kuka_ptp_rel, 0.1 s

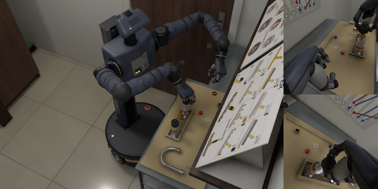R joints 120 19 -103 115 76 -74 91, 467 24 167, 1 0 -100, 99 17 1, 36, tips 15 20 124, 24 71 125, 7 72 125, -10 43 56, -22 42 51. L joints 87 81 -81 114 117 -55 9, 453 252 139, -23 -45 -86, -89 46 0, 19, tips 17 -23 107, 17 -70 108, 6 -44 74, -10 -40 66, -22 -39 59. Torso joints 619. Base. Camera 1143 -833 1556, -49 40 -77, 69 73 -7

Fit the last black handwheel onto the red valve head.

R: PTP_REL {A1 -0.11, A2 -0.35, A3 -0.02, A4 0.09, A5 -0.20, A6 -0.09, A7 0.46}
R: GRIP(21.4)
L: PTP_REL {A1 0.00, A2 0.09, A3 0.01, A4 0.05, A5 0.05, A6 0.01, A7 -0.06}
